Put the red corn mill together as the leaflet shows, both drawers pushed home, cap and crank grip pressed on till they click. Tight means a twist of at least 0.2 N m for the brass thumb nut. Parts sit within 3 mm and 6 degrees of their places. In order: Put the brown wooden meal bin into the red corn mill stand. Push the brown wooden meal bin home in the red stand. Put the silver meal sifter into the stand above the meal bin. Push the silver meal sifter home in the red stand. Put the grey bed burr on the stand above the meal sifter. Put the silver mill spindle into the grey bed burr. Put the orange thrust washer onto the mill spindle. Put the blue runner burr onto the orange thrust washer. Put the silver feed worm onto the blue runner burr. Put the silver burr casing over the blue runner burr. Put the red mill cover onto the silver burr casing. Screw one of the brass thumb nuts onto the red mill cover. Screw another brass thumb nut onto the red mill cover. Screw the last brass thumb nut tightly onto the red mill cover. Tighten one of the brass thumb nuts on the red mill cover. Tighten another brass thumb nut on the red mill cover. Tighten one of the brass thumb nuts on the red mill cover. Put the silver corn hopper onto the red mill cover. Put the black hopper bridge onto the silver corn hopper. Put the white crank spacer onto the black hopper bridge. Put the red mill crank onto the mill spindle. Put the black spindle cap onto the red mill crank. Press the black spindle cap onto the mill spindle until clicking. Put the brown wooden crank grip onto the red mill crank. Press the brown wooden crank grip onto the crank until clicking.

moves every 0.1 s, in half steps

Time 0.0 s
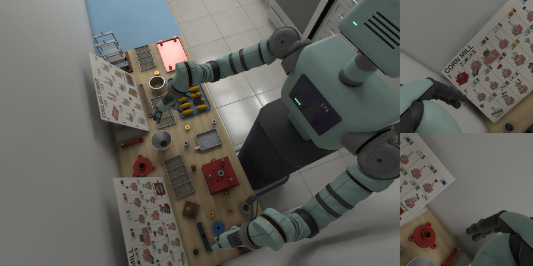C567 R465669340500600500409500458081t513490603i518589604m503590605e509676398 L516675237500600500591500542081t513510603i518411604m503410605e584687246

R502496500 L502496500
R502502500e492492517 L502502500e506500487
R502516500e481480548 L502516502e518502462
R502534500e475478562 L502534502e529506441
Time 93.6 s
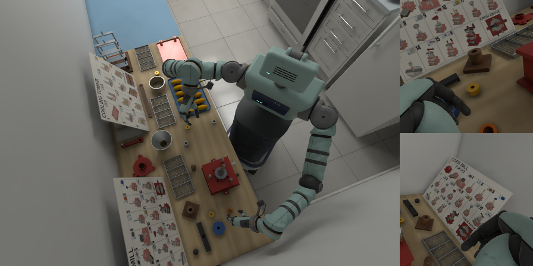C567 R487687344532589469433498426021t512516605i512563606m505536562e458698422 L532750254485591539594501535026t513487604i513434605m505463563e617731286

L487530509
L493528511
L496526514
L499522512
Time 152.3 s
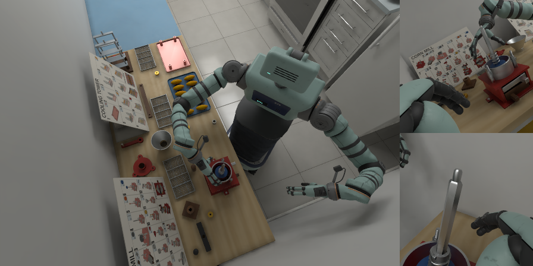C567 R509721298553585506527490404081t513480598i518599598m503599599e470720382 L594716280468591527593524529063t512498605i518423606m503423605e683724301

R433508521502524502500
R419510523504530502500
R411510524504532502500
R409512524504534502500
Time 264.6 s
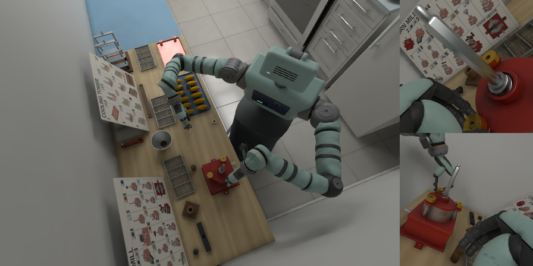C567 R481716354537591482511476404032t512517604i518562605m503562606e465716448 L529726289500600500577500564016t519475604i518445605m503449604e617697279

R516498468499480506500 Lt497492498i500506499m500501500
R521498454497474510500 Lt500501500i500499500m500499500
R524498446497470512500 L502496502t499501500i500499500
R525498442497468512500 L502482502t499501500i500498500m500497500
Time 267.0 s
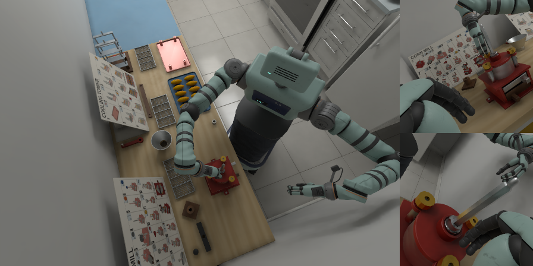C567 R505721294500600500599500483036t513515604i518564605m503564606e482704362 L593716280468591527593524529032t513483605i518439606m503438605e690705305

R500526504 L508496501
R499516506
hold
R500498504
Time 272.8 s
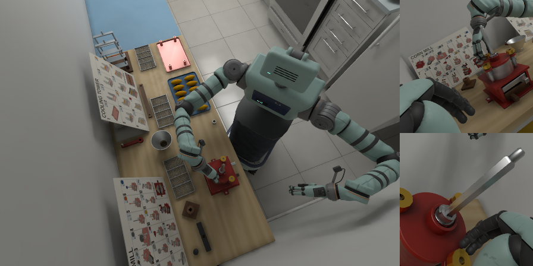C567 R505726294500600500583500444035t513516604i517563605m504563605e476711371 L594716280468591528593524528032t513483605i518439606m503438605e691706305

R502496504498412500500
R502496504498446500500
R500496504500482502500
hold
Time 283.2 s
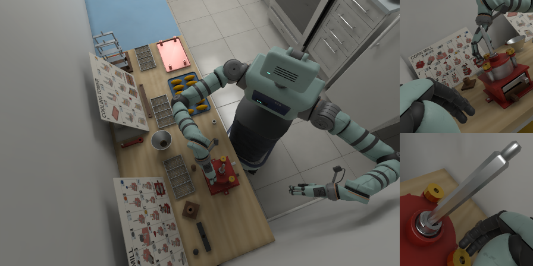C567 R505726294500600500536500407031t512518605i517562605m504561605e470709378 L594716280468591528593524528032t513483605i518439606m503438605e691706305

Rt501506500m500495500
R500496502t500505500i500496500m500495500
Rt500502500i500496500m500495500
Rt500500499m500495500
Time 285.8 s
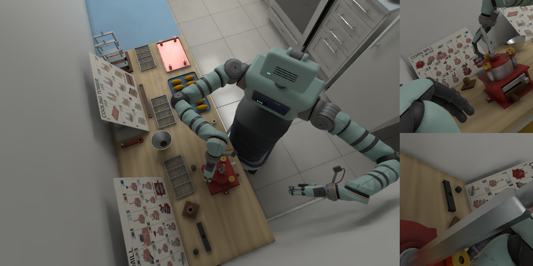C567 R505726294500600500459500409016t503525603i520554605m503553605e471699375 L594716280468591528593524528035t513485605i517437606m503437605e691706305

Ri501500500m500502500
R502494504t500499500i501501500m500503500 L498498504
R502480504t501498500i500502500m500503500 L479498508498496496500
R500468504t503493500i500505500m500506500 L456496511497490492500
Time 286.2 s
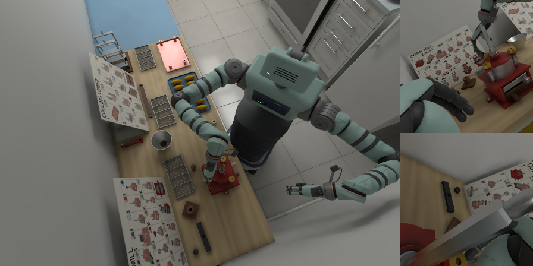C567 R505723294500600500459500409021t503523603i521556605m503556605e471698375 L590716280470592527593522530036t513485605i517437606m503436605e690704304

R497470506t507492501i498508500m500506500 L438498515495482489500e467440470
R495478509498498498500t507495501i498505500e502492498 L422500517494476485500e443472449
R494484513t506498501i497502500e493504509 L409498518492474483500e413506428
R494490517498496498500t504500500 L397498519492472483500e386520417
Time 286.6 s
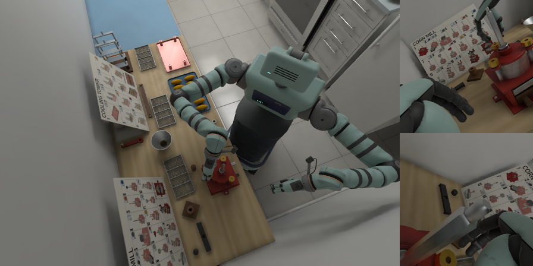C567 R504719296501600499460499408033t510516604i519562605m503562605e471696376 L573717283477596518588512545036t513485605i517437606m503436605e678697294

R489492531496492496500 L393496520492472483500e362512422
R481494548493488493500 L393496522490472483500e354502436
R472494569491482491500 L393496524488470483500
R466492585489478487500 L393496524488470483500
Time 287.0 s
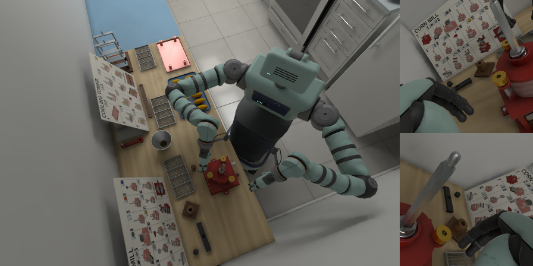C567 R499718307507600494470496405032t512517604i518562605m503562605e464699388 L550718286489599508577504563036t513485605i517437606m503436605e647696280

R463492595488476485500 L401496523490474485500
R461492598488474485500 L411498520492476485500
R461494598488474485500 L432498515493482489500
R463494597488474485500e501510639 L455500509495488493500
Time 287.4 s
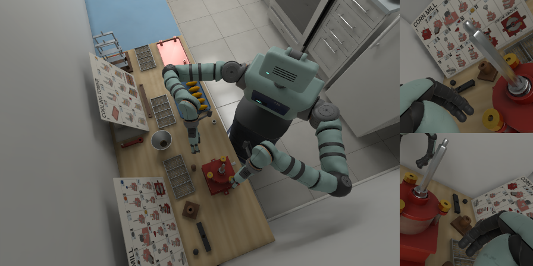C567 R491718328520597486488488401032t512517604i518562605m503562605e458703418 L532718289498600502567500574036t513485605i517437606m503436605e620689280

R465492597488474485500e515500635 L473504507496492496500
R463492595487474487500e525502623 L483506504498494498500
R466494587489476487500e527516600 L492512503
R470496573491480489500 L498518502
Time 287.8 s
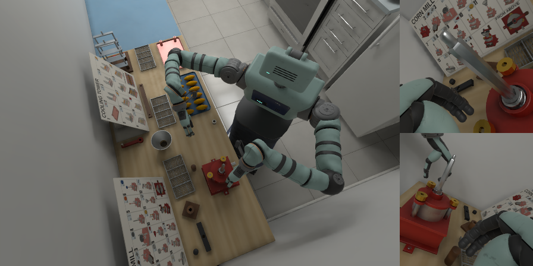C567 R483716347533593482505479402032t512517604i518562605m503562605e462704445 L529721290500600501564499577036t513485605i517437606m503436605e613689281

R477494558493484491500 L500522500
R485496543495488493500 L502528500
R491496523 L504518500
R497496508500498498500 L504504500
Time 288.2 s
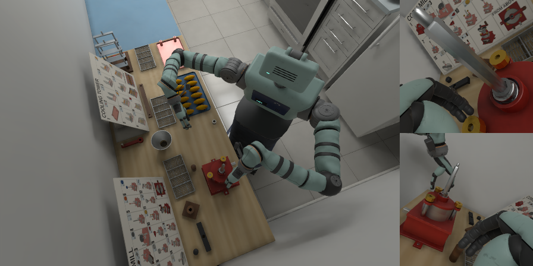C567 R480716355537591481511475404032t512517604i518562605m503562605e466711452 L529726290500600501564499577036t513485605i517437606m503436605e613692280

hold
R504498502
hold
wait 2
R504496498 L504496500
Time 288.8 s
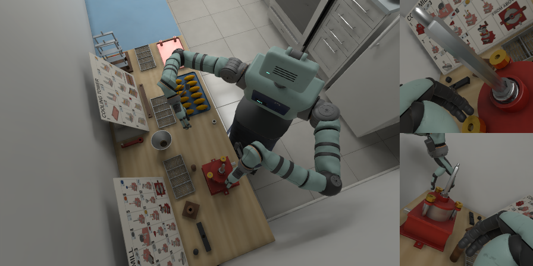C567 R480716355538591481511475404032t512517604i518562605m503562605e466711452 L529726290500600501564499577036t513485605i517437606m503436605e613692280

R506496499 L506496499
R506496499
L504498500
hold
hold
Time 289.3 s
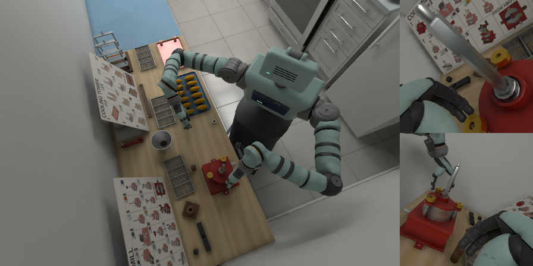C567 R480716354538591481511475404032t512517604i518562605m503562605e465711452 L529726289500600501564499577036t513485605i517437606m503436605e614692280

Lt500495500i500505500m500504500
Lt500494500i500506500m500505500
Li500506500
Lt500495500i500506500m500505500
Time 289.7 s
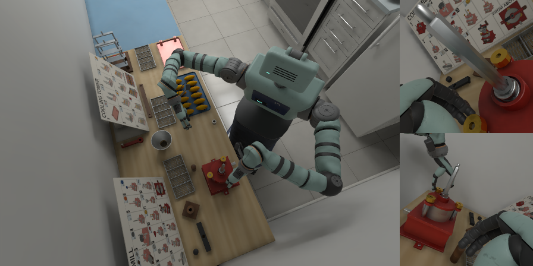C567 R480716354538591481511475404032t512517604i518562605m503562605e465711452 L529726289500600501564499577026t513480605i517442606m503441605e614692280

Lt500495500i500506500m500505500
Lt500500499i500501499m500505500
Lt500501499m500505500
Lm500505500
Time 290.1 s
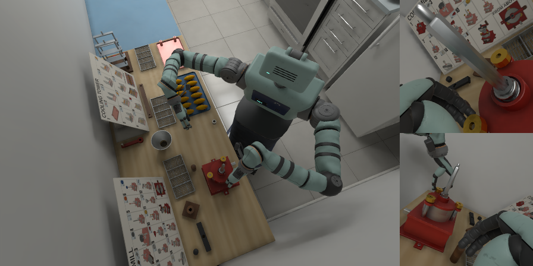C567 R480716354538591481511475404032t512517604i518562605m503562605e465711452 L529726289500600501564499577023t513481604i517443605m503447605e614692280

Lt500498500i500502500m501500500
Lt501486497i500509498m500502498
Lt502477493i500516495m500506497
Lt502478493m500508497
L502496500500504500500t501479493i499516495
L502496500500520500500
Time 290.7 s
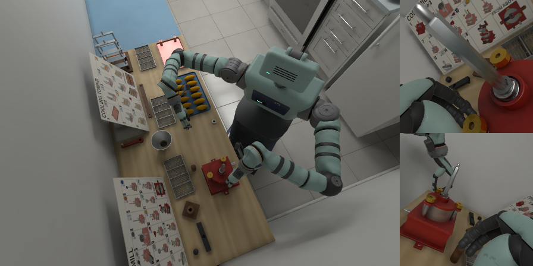C567 R480716354538591481511475404032t512517604i518562605m503562605e465711452 L529726289500600501565499576019t514478604i518445605m503448605e614692280

L504496500500536500500t501478493
L504496500500542500500t501475491i499517494m501508497
L502496500500542502500t500472489i499520492m501509496
L502496502500542502500t500470487i499521491
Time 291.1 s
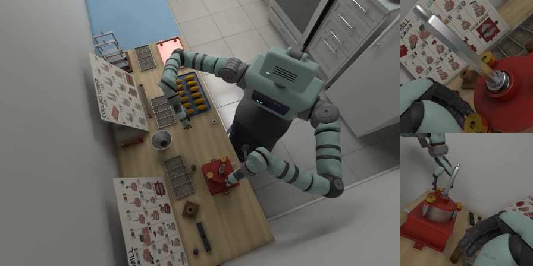C567 R480716354538591481511475404032t512517604i518562605m503562605e465711452 L529726289500600501584499554017t515477604i517445605m503450604e619698279

L502496504500542500500
L500496504500542500500t500474489i501520492m501506497e506532501
L500496504500542500500t499472488i503522491m501506497
L502496504500542500500i503522491
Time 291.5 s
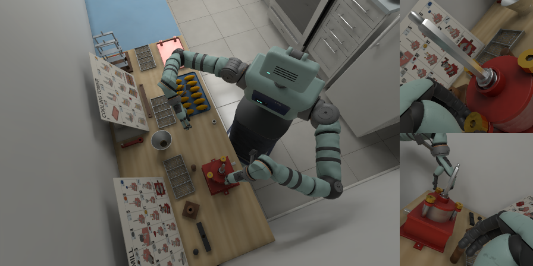C567 R481716354538591481511475404032t512517604i518562605m503562605e465711452 L529726289501600500597499525016t517476604i515445605m504451604e621704279

L499496506502538502500t496472488
L499496506500522500500
L501496506500506500500
hold
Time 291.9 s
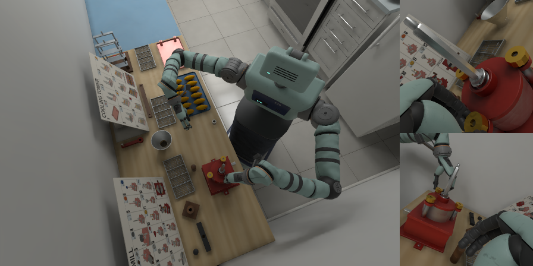C567 R481716354538591481511475404032t512517604i518562605m503562605e466711452 L529726289500600500600500508015t517476604i514445605m504451604e621706279

Lt495472488i503523491
L501496506500506500500
L501496506500518500500
L501496506500528500500t494472487i504523490m500504498
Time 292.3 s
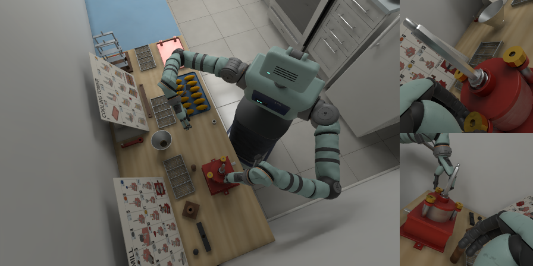C567 R480716354538591481511475404032t512517604i518562605m503562605e465711452 L529726289500600500600500502015t517475604i513445605m503451604e621707279

L501496506500532500500
L501496506500528500500t492473488i504524490
L501496508500516500500
hold
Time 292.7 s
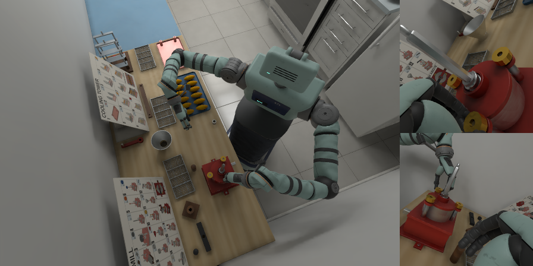C567 R480716354538591481511475404032t512517604i518562605m503562605e465711452 L529726289500600500599500484015t516475604i512444605m503451604e620708279

hold
Lt497482494i504519493m501502499
L501496506t498496499i501504499m500501500
Lt500501500i500499500m500499500
L501496506500496498500t499501500i499498500m500498500
L502496504500464498500t499501500i499498500m500498500
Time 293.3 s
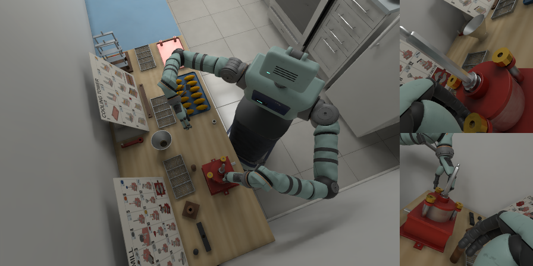C567 R480716354538591481511475404032t512517604i518562605m503562605e466711452 L529726289500600500599500489020t517478604i512442605m502449604e620708279

L504496502500428500500t499501500i499498500m500497500e506476497
L504498502500412500500t499506500i500494500m500490500
L504498502500408500500t498506500i502496500m500488501
L504496500500408500500t497505500i504498500
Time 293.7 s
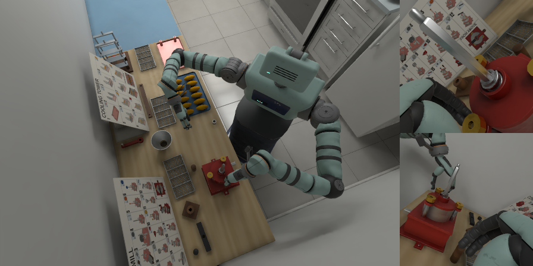C567 R480716354538591481511475404032t512517604i518562605m503562605e465711452 L529726289501600501585499553033t515483604i513437605m502439605e619700279

L502496500500416500500t498502500m501496501
L502496500500448502500t499500500i503500500m501500500
Lt499499500i502500500m501501500
L504496500500498500500
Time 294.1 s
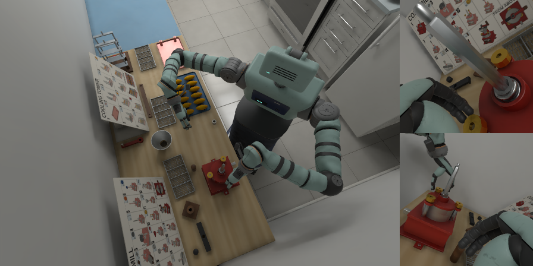C567 R480716354538591481511475404032t512517604i518562605m503562605e465711452 L529726289500600500564500577034t513484604i517438605m503438605e614692280

Li501500500
Lt500497500i501502500m500502500
Lt500495500i500505500m500505500
hold
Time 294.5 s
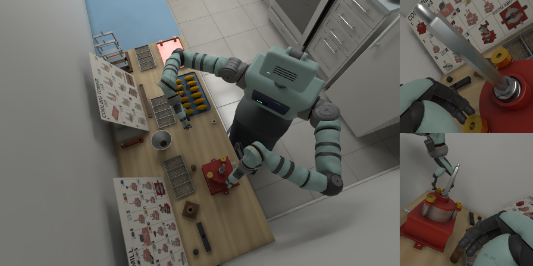C567 R480716354538591481511475404032t512517604i518562605m503562605e465711452 L529726289500600500564500577028t513481604i518441605m503441605e614691280

Lt500496500i500505500m500505500
Lt500501500i500505500m500505500
Li500505500m500505500
Li501500500m500505500
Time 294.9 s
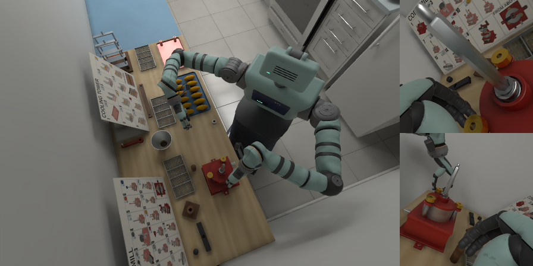C567 R480716354538591481511475404032t512517604i518562605m503562605e465711452 L529726289500600500564500577023t513481604i518445606m503446605e614691280

Li500499500m500505500
Lm500505500
Lm500503500
Lt501490498i500507498m500502498
Lt501484496i500511497m501504497
L504498502500502500500
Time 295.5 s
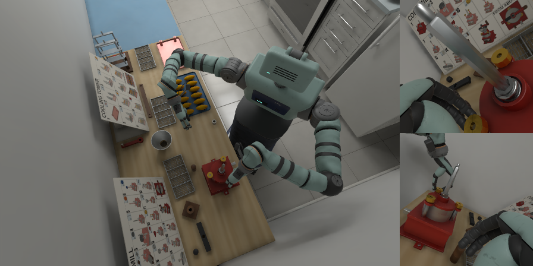C567 R480716354538591481511475404032t512517604i518562605m503562605e465711452 L529726289500600500564500577019t513479604i518446605m503450605e614691280

L504496502500520500500t501483496i499511497m500505498
L502496502500540500500t501481494i499513495m500506497
L502496502500548500500t501478493i499516495m500508497e521542492
L502496502500548500500t501476491i499518493
